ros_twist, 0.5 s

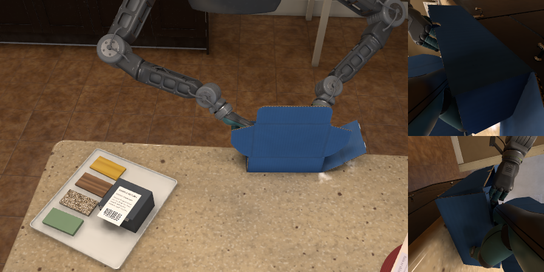R 496 64 41, 67 14 -73, -12 99 7, 3, tips 16 43 121, 23 61 124, 5 61 125, -10 44 57. L 494 285 48, 83 30 -47, -28 95 11, 0, tips 12 -38 124, 24 -52 125, 6 -49 125, -10 -43 56. Base. Camera 1453 26 1150, -67 -7 -74, -8 100 -2

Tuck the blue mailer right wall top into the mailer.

right_twist: {linear: {x: 0.001, y: -0.002, z: 0.004}, angular: {x: 0.48, y: 0.06, z: 0.44}}
right_gripper: {position: 0.000}
right_thumb: {thumb_x: 0.000, thumb_y: 0.000, thumb_z: 0.000}
right_index: {index_x: 0.000, index_y: 0.000, index_z: 0.000}
right_middle: {middle_x: 0.000, middle_y: 0.000, middle_z: 0.000}
right_ring: {ring_x: 0.000, ring_y: 0.000, ring_z: 0.000}
left_twist: {linear: {x: 0.000, y: 0.000, z: 0.000}, angular: {x: 0.00, y: 0.00, z: 0.00}}
left_gripper: {position: 0.000}
left_thumb: {thumb_x: 0.000, thumb_y: 0.000, thumb_z: 0.000}
left_index: {index_x: 0.001, index_y: 0.002, index_z: -0.002}
left_middle: {middle_x: 0.000, middle_y: 0.000, middle_z: 0.000}
left_ring: {ring_x: 0.000, ring_y: 0.000, ring_z: 0.000}
cmd_vel: {linear: {x: 0.000, y: 0.000}, angular: {z: 0.000}}
